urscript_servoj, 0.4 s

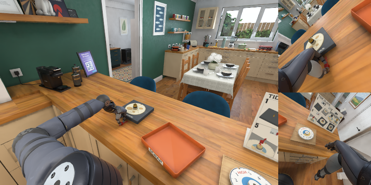R joints 116 29 -82 135 85 -98 105, 369 -50 243, 0 0 -100, 100 0 0, 96, tips 15 -12 123, 21 106 124, 4 106 125, -13 107 122, -28 104 102. L joints 121 123 -117 94 75 -55 -3, 310 687 22, 0 0 -100, -92 -39 0, 5, tips 15 -33 124, 16 -60 125, 7 -45 62, -10 -43 56, -22 -42 51. Torso joints 741. Camera 96 80 548, 44 78 -45, 87 -49 0
servoj([2.0233, 0.5036, -1.4382, 2.3520, 1.4772, -1.7163, 1.8306]) # right
rq_move(0) # right
set_thumb([0.015, -0.012, 0.123]) # right
set_index([0.021, 0.106, 0.124]) # right
set_middle([0.004, 0.106, 0.125]) # right
set_ring([-0.013, 0.107, 0.122]) # right
set_little([-0.028, 0.104, 0.102]) # right
servoj([2.1130, 2.1417, -2.0336, 1.6434, 1.3163, -0.9555, -0.0467]) # left
rq_move(243) # left
set_thumb([0.015, -0.033, 0.124]) # left
set_index([0.016, -0.060, 0.125]) # left
set_middle([0.007, -0.045, 0.062]) # left
set_ring([-0.010, -0.043, 0.056]) # left
set_little([-0.022, -0.042, 0.051]) # left
set_torso([0.741])

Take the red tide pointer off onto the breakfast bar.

servoj([2.1128, 2.1420, -2.0435, 1.6417, 1.3162, -0.9450, -0.0470]) # left
rq_move(255) # left
set_thumb([0.017, -0.045, 0.120]) # left
set_index([0.017, -0.050, 0.122]) # left
set_little([-0.021, -0.041, 0.051]) # left
